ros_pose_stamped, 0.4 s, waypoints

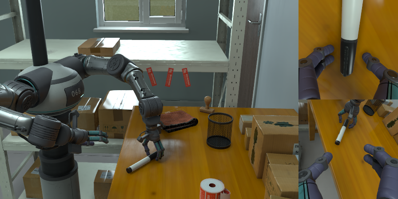R 340 -242 162, 32 80 -51, 88 -5 48, 40, tips 0 -26 96, 8 25 97, -8 25 97. L 419 -26 13, 6 -2 -100, -92 38 -7, 36, tips 0 24 96, 8 -23 97, -8 -23 97. Camera 747 -914 589, -33 87 -37, 93 36 0
right_pose: {position: {x: 0.3398, y: -0.2419, z: 0.1624}, orientation: {x: -0.548, y: -0.673, z: -0.475, w: 0.149}}
right_gripper: {position: 0.0398}
right_thumb: {thumb_x: 0.0000, thumb_y: -0.0262, thumb_z: 0.0959}
right_index: {index_x: 0.0076, index_y: 0.0249, index_z: 0.0970}
right_middle: {middle_x: -0.0076, middle_y: 0.0249, middle_z: 0.0970}
left_pose: {position: {x: 0.4188, y: -0.0262, z: 0.0133}, orientation: {x: -0.554, y: 0.832, z: -0.028, w: 0.020}}
left_gripper: {position: 0.0357}
left_thumb: {thumb_x: 0.0000, thumb_y: 0.0238, thumb_z: 0.0961}
left_index: {index_x: 0.0076, index_y: -0.0232, index_z: 0.0970}
left_middle: {middle_x: -0.0076, middle_y: -0.0232, middle_z: 0.0969}

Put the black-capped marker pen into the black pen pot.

right_gripper: {position: 0.0397}
right_thumb: {thumb_x: 0.0000, thumb_y: -0.0263, thumb_z: 0.0956}
right_index: {index_x: 0.0076, index_y: 0.0251, index_z: 0.0970}
right_middle: {middle_x: -0.0076, middle_y: 0.0251, middle_z: 0.0970}
left_pose: {position: {x: 0.4188, y: -0.0263, z: 0.0135}, orientation: {x: -0.554, y: 0.832, z: -0.028, w: 0.020}}
left_gripper: {position: 0.0208}
left_thumb: {thumb_x: 0.0000, thumb_y: 0.0157, thumb_z: 0.0962}
left_index: {index_x: 0.0076, index_y: -0.0141, index_z: 0.0971}
left_middle: {middle_x: -0.0076, middle_y: -0.0151, middle_z: 0.0970}
